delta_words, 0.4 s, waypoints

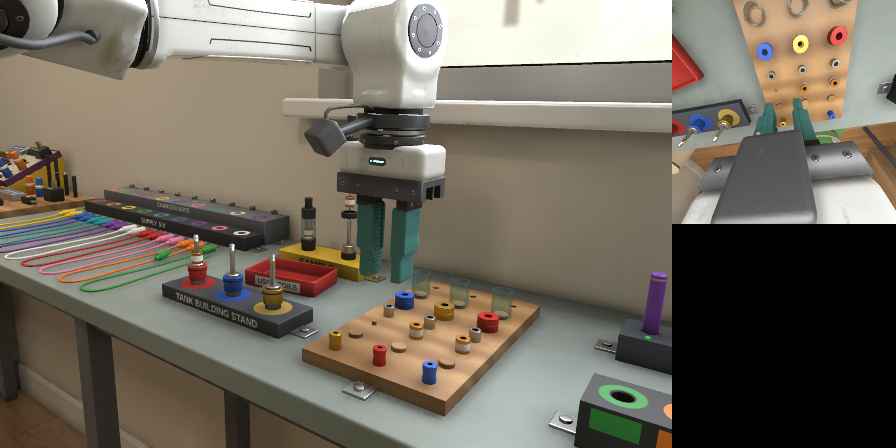R 54 161 512, -1 100 0, 80 0 -60, 26. Base. Camera 246, 0 23 97, 100 -2 0

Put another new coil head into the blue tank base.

R right 31 down 36 near 18 tipaway 0 B500500500
